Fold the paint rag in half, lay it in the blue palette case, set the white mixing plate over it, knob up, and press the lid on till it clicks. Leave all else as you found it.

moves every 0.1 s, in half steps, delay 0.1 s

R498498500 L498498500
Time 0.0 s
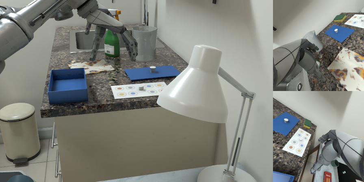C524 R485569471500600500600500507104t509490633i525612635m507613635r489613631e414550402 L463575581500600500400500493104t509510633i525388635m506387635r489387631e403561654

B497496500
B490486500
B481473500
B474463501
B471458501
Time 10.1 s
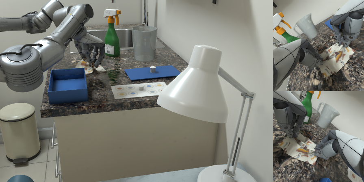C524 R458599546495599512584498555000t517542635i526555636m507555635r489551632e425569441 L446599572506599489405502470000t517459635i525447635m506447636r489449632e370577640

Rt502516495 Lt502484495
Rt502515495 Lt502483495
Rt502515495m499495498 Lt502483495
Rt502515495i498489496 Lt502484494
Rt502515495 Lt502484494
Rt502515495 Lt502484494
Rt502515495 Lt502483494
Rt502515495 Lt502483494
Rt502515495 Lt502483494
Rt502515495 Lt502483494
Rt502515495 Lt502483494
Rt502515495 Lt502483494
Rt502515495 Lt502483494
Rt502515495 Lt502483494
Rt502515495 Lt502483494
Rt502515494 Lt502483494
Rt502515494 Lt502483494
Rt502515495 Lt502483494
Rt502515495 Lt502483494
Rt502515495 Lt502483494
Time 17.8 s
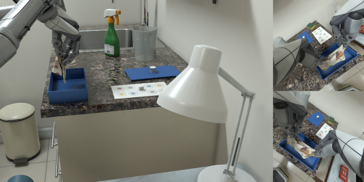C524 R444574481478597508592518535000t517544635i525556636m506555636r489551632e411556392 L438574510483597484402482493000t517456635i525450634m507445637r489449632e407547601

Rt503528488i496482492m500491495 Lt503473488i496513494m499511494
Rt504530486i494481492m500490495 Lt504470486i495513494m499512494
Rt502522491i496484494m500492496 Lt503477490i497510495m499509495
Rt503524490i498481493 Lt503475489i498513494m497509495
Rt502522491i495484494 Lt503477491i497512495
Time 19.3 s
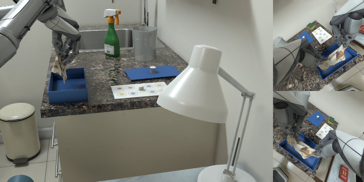C524 R444574481478597508592518535000t517544635i527555636m507555636r489551632e411556392 L438574510483597484402482493000t518455634i525448635m505447636r489449632e407547601

Rt504531486m499489495 Lt503472487
Rt504531486 Lt503472487
Rt504531486m499489494 Lt503473487
Rt504531486 Lt503473487
Rt504531486 Lt503473487
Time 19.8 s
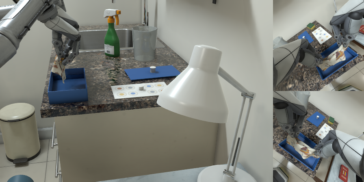C524 R444574481478597508592518535000t517545635i528554636m505555636r489551632e411556392 L438574510483597484402482493000t518454634i526448635m505447636r489449632e407547601

Rt504531486 Lt503473487
Rt504531486 Lt503473487
Rt504531486 Lt503473487
Rt504531486 Lt503473487
Rt504531486 Lt503473487
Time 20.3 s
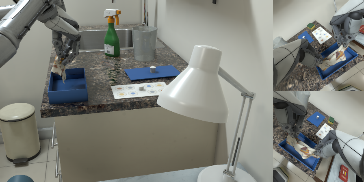C524 R444574481478597508592518535000t517545635i528554636m505555636r489551632e411556392 L438574510483597484402482493000t518454634i526448635m505447636r489449632e407547601

Rt504531486 Lt503473487
Rt504531486 Lt503473487
Rt504531486 Lt503473487
R498502502t504531486 L498504502t503473487
R495520503t504531486 L495522503t503473487
R493538503t504531486 L493538505t503473487
R485544501t504531486 L485544503t503473487
R476540499t504531486e492532488 L476540499t503473487
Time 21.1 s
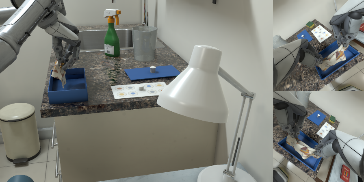C524 R442583482478597508592518535000t517545635i528554636m505555636r489551632e411560391 L436582510483597484402482492000t518454634i526448635m505447636r489449632e406552602

R464530494t504531486e491526486 L464532494t503473487
R461526492t504531486e489522483 L460526493t502477490i495514494m501509495
R473530494t504531486 L472530496t501485494i496509496m501506496
R492536498t504531486 L492536500t501488495i499509496m500505497
R516532503t504531486 L515532505t502483494i500511496m499505497
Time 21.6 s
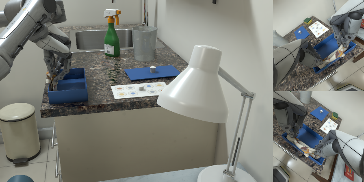C524 R437592480478597508592518535000t518545635i529554636m505555636r489551632e408566387 L431591509483597484402482493000t517456635i525449635m506450634r489449632e407558602

R529528508t504531486 L531528509t502480492i498511495m500505497
R535524510t503522491i493487495m501492496 L537524510t502483493i497509496m500503498
R535522510t502520492i494488495m501493496 L535522510t502481492i496511495m499504498
R535522510t502515495i495490496m500494497 L533522509t502479491i495512494
R531520509t502516495 L531520509t501488496i498506497m500499499r500496500
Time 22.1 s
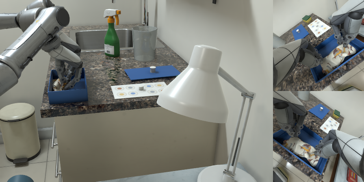C524 R446598483477597508592519535000t517544635i527555636m507555636r489551632e410570391 L440598511483597484402481493000t518454634i525446635m506450634r489449632e406563603

R518512504t502516494 L517512506t501485495i498507497m501499499
Rt502517494i497489496 Lt502481492i497510495m500501498
Rt502517494 Lt501486495i498509496m500502499
Rt502517494 Lt501494497i499505498m499500500
Rt502517494 Lt500500499i500502499m500498501
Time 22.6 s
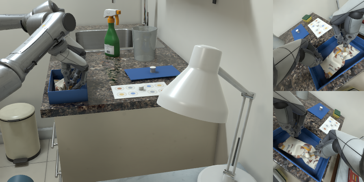C524 R448600483478597508592518535000t517543635i526555636m506555636r489551632e410571391 L442599512483597484402482493000t518453634i525444636m506448634r489445632e406565604

Rt502517494 Lt500500499
R499498504t502517494 L500500502
Rt502517494
R497498503t502517494 Lm501500500
Rt502517494 L498498502
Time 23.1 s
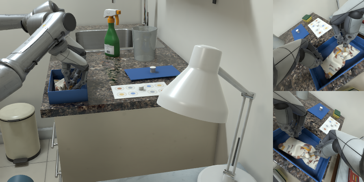C524 R449600484478597508592518535000t517543635i526555636m506555636r489551632e411571392 L443600512483597484402482493000t518455633i526444635m507447635r489445632e406565604

Rt502517494
Rt502517494
Rt502517494
Rt502517494 Lm499500500
Rt502517494
Rt502517494
R502496500t502517494 L500496500
R504494501t502517494 L504494501
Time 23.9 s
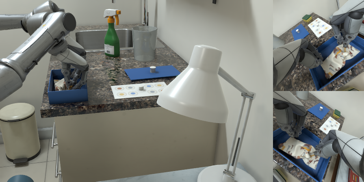C524 R449599483478597508592518535000t517543635i526555636m506555636r489551632e411571392 L443599512483597484402482493000t518455633i526444635m506447635r489445632e406565604

R506492501t502517494 L506490501
R508490502t502517494 L508486502
R508488500t502517494 L510484500
R508488500t502517494 L508484500
R506488501t502517494 L506486501
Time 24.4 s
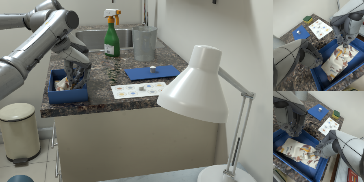C524 R452597483477597508592519535000t517543635i526555636m506555636r489551632e411570393 L445596512483597484402482493000t518455633i526444635m506447635r489445632e406563603

R504488501t502517494 L504488501
R502492500t502517494 L502492500
R500496500t502517494
Rt502517494
Rt502517494
Rt502517494 L498498502
Rt502517494
Rt502517494
Rt502517494
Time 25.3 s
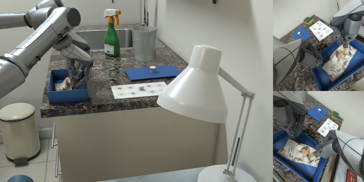C524 R453596484478597508592518535000t517543635i526555636m506555636r489551632e412569393 L446595512483597484402482493000t518455633i526444635m506447635r489445632e406562603

R498498502t502517494 L496498501
R492498507t502517494 L492498507
R490498510t502517494 L490498510e496494511
R489500514t502517494 L489500514
R489502512t502517494 L489502512i500501500
R492502507t502517494 L492502507
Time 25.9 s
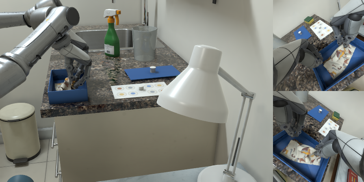C524 R451596486478597508592518535000t517543635i526555636m506555636r489551632e412569394 L444595515483597484402482493000t518455633i526444636m506447635r489445632e405561606

Rt502517494
Rt502517494
Rt502517494 Li499502499
Rt502517494
R498498502t502515494i497490496m500495497r500501500
Rt501508497i498497499m500500498r500505500
R498496502t499497499i499506500m500507499r500507499
Rt499493499i500510500m500511500r500510500
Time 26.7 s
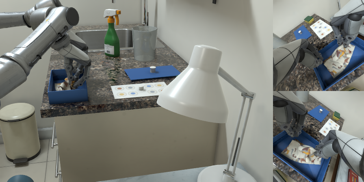C524 R451596486478597508592518535000t517543635i525555636m506556635r489554631e412569395 L444595515483597484402482493000t518455633i526444635m506447635r489445632e405561606

R498494500t499492499i500511499m500510500r500509500
R498492500t499494500i500507499m500505500r500508500
R500490500t500498500r500504500
R502488502i500499500
R500484502
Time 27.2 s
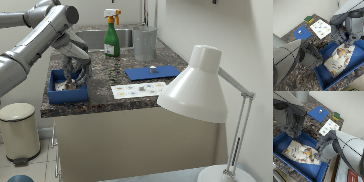C524 R451595486478597508592518535015t516535634i525566635m506566635r489566631e413568395 L444595515483597484402482493000t518455633i526444635m506447635r489445632e405561606

R500480502
R500480500
R498482500
R498486500
R498492502
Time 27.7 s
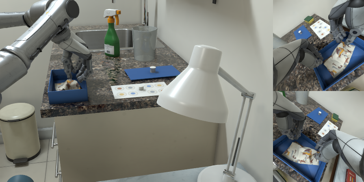C524 R451590486478597508592518535015t516535634i525565635m506566635r489566631e413565396 L444595515483597484402482493000t518455633i526444635m506447635r489445632e405561606

R498496502
hold
hold
R500498502503502497500t499497500i500504500m500503500r500504500 L491502494
R500496502506502493500t499493500i500508500m500507500r500507500 L486504489
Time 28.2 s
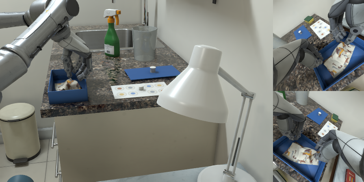C524 R451590487478597509592517534016t516535634i525566635m506567635r489567631e413565395 L444596514483597484402482493000t518455633i526444635m506447635r489445632e405561606

R502496502508500491500t498490500i500510500m500509500r500510500 L485506486
R502496502508500490500t498490500i500511500m500510500r500510500 L485506486500502500500
R502496502509500488500t498490500i500510500m500511500r500511500 L485508486
R501496504511500488500t498489500i500511500m500511500r500511500 L488508489
R501496504511500488500t498489500i500510500m500511500r500511500 L490510492
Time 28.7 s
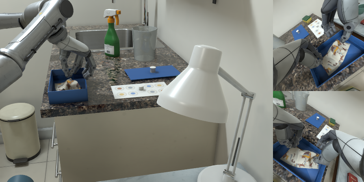C524 R453589488488598517593505535049t513519634i525583635m506584635r489584631e411568392 L440598511483597484402482493000t518455633i526444635m506447635r489445632e406563603

R503498505511500488500t498489500i500511500m500510500r500510500e492522490 L491510494
R503498505510500490500t498491500i500509500m500509500r500509500 L493510496
R501498504508500490500i500506500 L494510499
R501496504509500488500 L496510499
R501498504509500488500 L496510499
